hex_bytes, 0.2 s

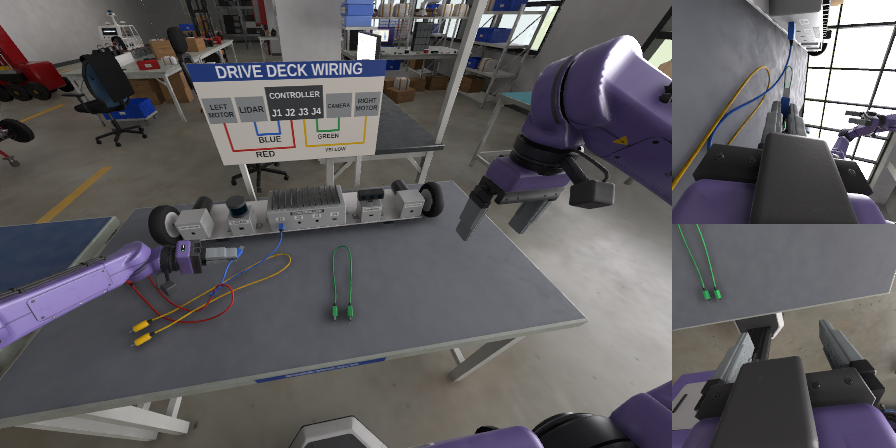R 271 270 280, 0 100 0, 99 0 16, 94. L -289 489 396, 90 29 33, 34 -93 -11, 11. Base. Camera 1378, 0 68 73, 100 0 0

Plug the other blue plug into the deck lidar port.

8008008008008008000009EA7C67886C4A6765FFFF800800800
